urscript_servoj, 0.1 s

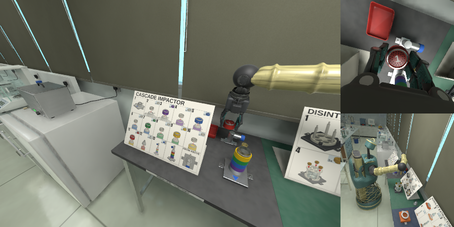R joints 139 49 57 117 -67 -81 77, 638 -216 146, 13 -3 -99, -33 -95 -1, 53. Torso joints 399. Base. Camera 140 11 472, 85 12 -51, 14 -99 0
servoj([2.4343, 0.8544, 0.9987, 2.0433, -1.1666, -1.4190, 1.3471])
rq_move(134)
set_torso([0.399])
set_base([0.000, 0.000, 0.0000])

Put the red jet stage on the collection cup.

servoj([2.5025, 0.9230, 1.0033, 2.1162, -1.1367, -1.4776, 1.3605])
rq_move(151)
set_base([0.000, 0.000, 0.0002])
